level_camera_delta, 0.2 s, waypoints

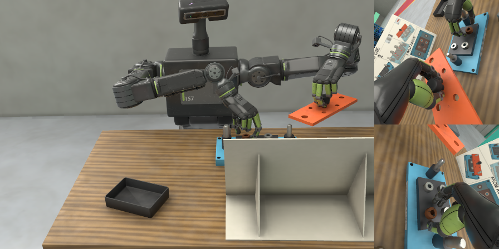R 153 712 1361, 0 100 1, 82 1 -58, 40, tips 15 20 124, 23 74 126, 6 74 125, -10 40 66, -21 39 60. L 403 618 1363, 7 99 -9, 76 1 65, 13, tips 16 -31 123, 24 -60 125, 5 -60 125, -10 -43 56, -22 -41 51. Base. Camera 780, -3 44 90, 100 6 0

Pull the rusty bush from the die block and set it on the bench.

R499509502500500500501t500499500i500500500m500500500r500500500l500500500 L499495501500501500487t502476491i497513495m500510494r500501500l501502501 B500500500
